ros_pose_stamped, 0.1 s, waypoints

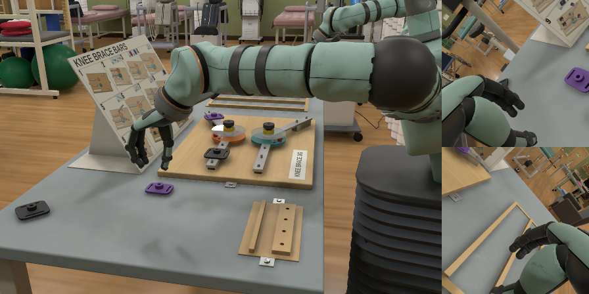R 450 -337 119, 0 0 -100, 98 17 0, 50, tips 13 8 104, 20 70 105, 5 70 105. L 538 485 120, 0 0 -100, -100 0 0, 31, tips 12 -18 105, 20 -61 106, 5 -61 106. Base. Camera 153 1091 432, 36 -86 -37, -92 -38 -1
right_pose: {position: {x: 0.4498, y: -0.3372, z: 0.1187}, orientation: {x: 0.643, y: 0.766, z: 0.000, w: 0.000}}
right_gripper: {position: 0.0496}
right_thumb: {thumb_x: 0.0126, thumb_y: 0.0081, thumb_z: 0.1045}
right_index: {index_x: 0.0198, index_y: 0.0702, index_z: 0.1052}
right_middle: {middle_x: 0.0051, middle_y: 0.0704, middle_z: 0.1053}
left_pose: {position: {x: 0.5377, y: 0.4847, z: 0.1205}, orientation: {x: -0.708, y: 0.707, z: 0.001, w: 0.001}}
left_gripper: {position: 0.0307}
left_thumb: {thumb_x: 0.0124, thumb_y: -0.0179, thumb_z: 0.1050}
left_index: {index_x: 0.0203, index_y: -0.0610, index_z: 0.1055}
left_middle: {middle_x: 0.0051, middle_y: -0.0613, middle_z: 0.1056}
base: {forward: 0.0000, left: 0.0000, turn_left: 0.000}

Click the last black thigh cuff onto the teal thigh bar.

right_pose: {position: {x: 0.4502, y: -0.3372, z: 0.1179}, orientation: {x: 0.643, y: 0.766, z: 0.000, w: 0.001}}
right_gripper: {position: 0.0497}
right_thumb: {thumb_x: 0.0127, thumb_y: 0.0078, thumb_z: 0.1045}
right_index: {index_x: 0.0198, index_y: 0.0701, index_z: 0.1051}
right_middle: {middle_x: 0.0051, middle_y: 0.0705, middle_z: 0.1053}
left_pose: {position: {x: 0.5389, y: 0.4858, z: 0.1206}, orientation: {x: -0.708, y: 0.707, z: 0.001, w: 0.002}}
left_gripper: {position: 0.0306}
left_thumb: {thumb_x: 0.0125, thumb_y: -0.0182, thumb_z: 0.1050}
left_index: {index_x: 0.0203, index_y: -0.0606, index_z: 0.1055}
left_middle: {middle_x: 0.0050, middle_y: -0.0609, middle_z: 0.1056}
base: {forward: -0.0038, left: 0.0302, turn_left: -0.102}
